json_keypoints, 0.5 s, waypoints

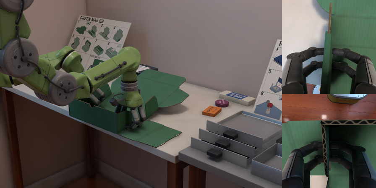R 515 -171 783, 0 0 -100, -10 100 0, 0, tips 20 -7 129, 18 5 129, -18 5 129, -18 -5 129. L 555 75 806, 53 12 -84, 14 -99 -5, 9, tips 18 13 128, 18 -12 127, -18 -13 128, -18 14 127. Base. Camera -405 -1137 1373, 67 66 -33, 70 -71 -1
{"right": {"points": [514.6, -171.9, 902.6, 516.1, -181.3, 782.5, 514.1, -161.4, 782.6], "thumb": [19.5, -7.0, 129.0], "index": [18.4, 5.1, 129.1], "middle": [-18.4, 5.2, 129.2], "ring": [-18.4, -4.9, 129.0]}, "left": {"points": [490.6, 60.3, 906.4, 556.6, 60.1, 805.1, 552.5, 88.9, 806.6], "thumb": [18.1, 13.0, 128.1], "index": [18.4, -12.1, 127.3], "middle": [-18.4, -12.9, 128.5], "ring": [-18.4, 13.8, 127.3]}, "base": [0.0, 0.0, 0.000]}

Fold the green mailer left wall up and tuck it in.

{"right": {"points": [515.3, -171.0, 902.4, 516.0, -181.0, 782.4, 514.0, -160.6, 782.4], "thumb": [18.3, 9.5, 116.2], "index": [17.4, -20.9, 106.0], "middle": [-18.4, -21.4, 107.1], "ring": [-18.4, 21.1, 107.2]}, "left": {"points": [488.3, 62.9, 888.3, 554.4, 65.5, 787.7, 551.8, 85.3, 788.5], "thumb": [18.9, 14.7, 128.1], "index": [18.4, -9.4, 125.7], "middle": [-18.4, -6.6, 124.6], "ring": [-18.4, 12.0, 125.1]}}
